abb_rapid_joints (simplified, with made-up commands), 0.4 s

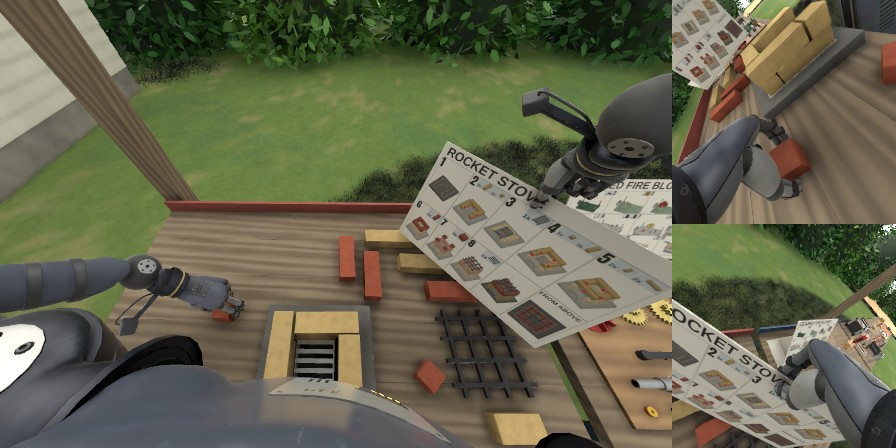R joints 111 62 -96 124 69 -102 97, 481 -295 1160, -1 0 -100, 77 -64 -1, 0, tips 14 39 123, 23 51 126, 5 51 125, -10 43 56, -22 42 51. L joints 70 96 -122 117 121 -33 -98, 237 355 834, 0 1 -100, -14 99 1, 63, tips 15 -7 124, 24 -85 125, 6 -85 125, -10 -41 62, -21 -39 57. Torso joints 762. Base. Camera 123 15 1465, 59 12 -80, 21 -98 0
T_ROB_R: MoveAbsJ [111.0,61.6,-95.7,124.2,68.9,-101.6,97.1], v10, fine, tool0;
T_ROB_R: g_MoveTo 0.0;
T_ROB_R: Set_thumb [14.4,38.8,123.4];
T_ROB_R: Set_index [22.8,51.4,125.7];
T_ROB_R: Set_middle [4.8,51.4,125.3];
T_ROB_R: Set_ring [-9.9,42.5,56.1];
T_ROB_R: Set_little [-21.7,41.6,50.9];
T_ROB_L: MoveAbsJ [70.4,96.0,-122.3,116.7,120.8,-32.6,-97.6], v10, fine, tool0;
T_ROB_L: g_MoveTo 62.8;
T_ROB_L: Set_thumb [15.2,-7.5,124.3];
T_ROB_L: Set_index [24.1,-85.2,125.4];
T_ROB_L: Set_middle [6.1,-85.4,125.2];
T_ROB_L: Set_ring [-9.9,-40.6,61.5];
T_ROB_L: Set_little [-21.4,-39.4,56.7];
Set_torso [762.1];
Set_base [0.0,0.0,0.0];

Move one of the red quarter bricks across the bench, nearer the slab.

T_ROB_R: MoveAbsJ [111.2,52.5,-92.5,124.2,72.8,-104.1,101.4], v200, fine, tool0;
T_ROB_R: Set_thumb [15.4,58.0,115.3];
T_ROB_R: Set_index [20.5,40.9,121.3];
T_ROB_R: Set_middle [4.9,42.2,120.6];
T_ROB_R: Set_ring [-10.4,42.0,56.6];
T_ROB_R: Set_little [-21.1,41.2,51.1];
T_ROB_L: MoveAbsJ [71.2,101.2,-117.1,120.9,117.3,-38.4,-92.5], v100, fine, tool0;
T_ROB_L: g_MoveTo 61.7;
T_ROB_L: Set_thumb [15.2,-8.4,124.2];
T_ROB_L: Set_index [24.2,-85.7,125.3];
T_ROB_L: Set_middle [6.5,-85.7,125.2];
T_ROB_L: Set_ring [-9.9,-40.6,64.5];
T_ROB_L: Set_little [-21.5,-39.5,58.6];
Set_base [0.1,0.0,0.0];
